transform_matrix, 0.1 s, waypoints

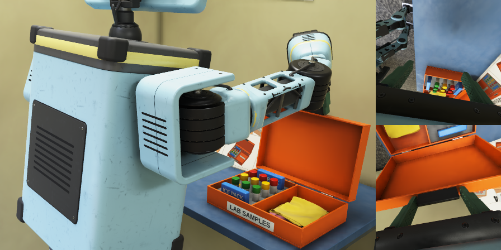R 653 -67 308, 32 1 -95, -2 100 0, 86. L 414 297 178, 0 -41 -91, 100 0 0, 100. Base. Camera -514 -827 636, 63 72 -28, 76 -65 2
right matrix: -0.949 -0.022 0.315 0.653 -0.021 1.000 0.007 -0.067 -0.315 0.000 -0.949 0.308; gripper: 0.086
left matrix: -0.006 1.000 -0.003 0.414 0.912 0.004 -0.411 0.297 -0.411 -0.005 -0.912 0.178; gripper: 0.100
base: 0.000 0.000 0.000

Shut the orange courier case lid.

right matrix: -0.952 -0.022 0.305 0.653 -0.021 1.000 0.007 -0.067 -0.306 0.000 -0.952 0.308; gripper: 0.076
